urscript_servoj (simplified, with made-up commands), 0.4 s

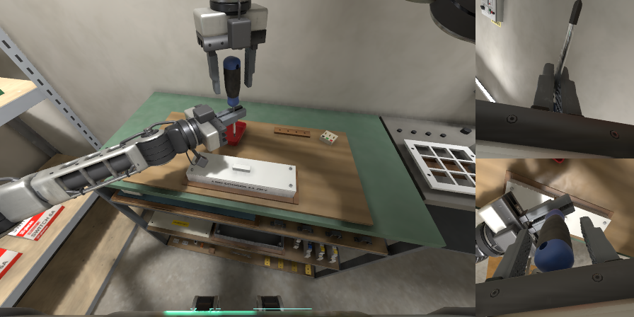R joints 111 7 -93 70 -70 97 -139, 470 10 271, 0 0 -100, 39 -92 0, 61. L joints 46 44 -67 116 -9 -10 67, 481 -5 192, 58 -81 0, 81 58 -1, 5. Torso joints 462. Base. Head 0 50. Camera 117 0 450, 64 0 -77, 0 -100 0
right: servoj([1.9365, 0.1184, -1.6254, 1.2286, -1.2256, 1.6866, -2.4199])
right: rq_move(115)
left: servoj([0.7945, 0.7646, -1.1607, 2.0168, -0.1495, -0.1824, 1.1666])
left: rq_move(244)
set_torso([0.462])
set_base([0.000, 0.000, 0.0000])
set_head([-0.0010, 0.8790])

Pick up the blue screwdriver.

right: servoj([1.9875, 0.1177, -1.7139, 1.2416, -1.1566, 1.6247, -1.5906])
left: servoj([0.7923, 0.7638, -1.1606, 2.0165, -0.1535, -0.1826, 1.1632])
left: rq_move(255)
set_base([0.000, 0.000, -0.0002])
set_head([-0.0005, 0.8776])
